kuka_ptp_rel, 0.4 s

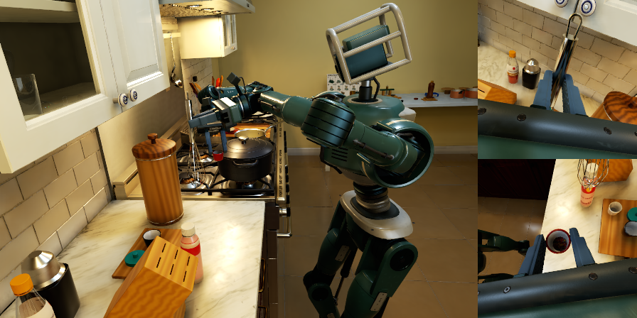R joints 105 38 -91 88 -47 66 -48, 495 -43 1209, -3 71 -70, 100 6 2, 36. L joints 121 26 -97 110 -141 90 -87, 562 85 1342, 97 15 -18, 16 -99 2, 16. Torso joints 464. Base. Camera 549 923 1565, -11 -92 -38, -99 15 -6

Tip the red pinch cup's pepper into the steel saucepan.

R: PTP_REL {A1 -0.62, A2 -0.48, A3 1.03, A4 -1.09, A5 1.46, A6 3.16, A7 -3.14}
R: GRIP(31.4)
L: GRIP(8.7)
